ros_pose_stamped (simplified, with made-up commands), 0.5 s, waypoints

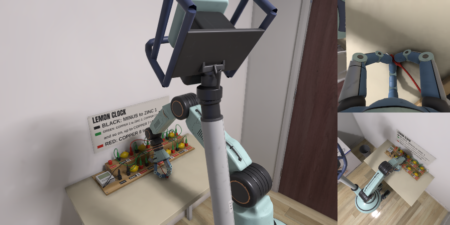R 407 5 4, -53 9 -85, 83 -15 -53, 8, tips 0 -13 129, 12 3 132, -11 4 132. Base. Camera -300 563 697, 72 -60 -34, -65 -76 -4
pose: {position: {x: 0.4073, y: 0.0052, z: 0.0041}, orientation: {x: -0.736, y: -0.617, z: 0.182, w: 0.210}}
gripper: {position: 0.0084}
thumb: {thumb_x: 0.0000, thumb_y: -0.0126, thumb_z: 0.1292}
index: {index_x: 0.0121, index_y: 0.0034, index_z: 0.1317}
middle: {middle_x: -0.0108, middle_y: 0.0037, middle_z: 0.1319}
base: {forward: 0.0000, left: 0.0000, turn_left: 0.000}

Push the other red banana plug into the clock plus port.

pose: {position: {x: 0.4166, y: 0.0119, z: 0.0708}, orientation: {x: -0.748, y: -0.627, z: 0.171, w: 0.134}}
gripper: {position: 0.0000}
thumb: {thumb_x: 0.0000, thumb_y: -0.0094, thumb_z: 0.1293}
index: {index_x: -0.0022, index_y: -0.0003, index_z: 0.1220}
middle: {middle_x: 0.0030, middle_y: -0.0002, middle_z: 0.1221}
base: {forward: -0.0004, left: 0.0000, turn_left: 0.000}
